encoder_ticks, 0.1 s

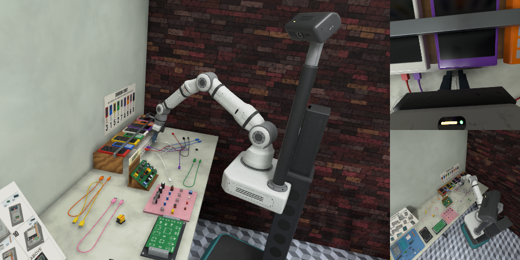R joints 7 58 77 10 35 -33, 745 -64 834, 20 7 -98, 32 -95 -1, 15. Torso joints 532. Base. Camera -156 1207 1549, 40 -84 -37, -87 -47 12
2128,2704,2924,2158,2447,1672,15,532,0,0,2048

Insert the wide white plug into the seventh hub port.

2135,2690,2976,2266,2346,1567,0,532,0,0,2048
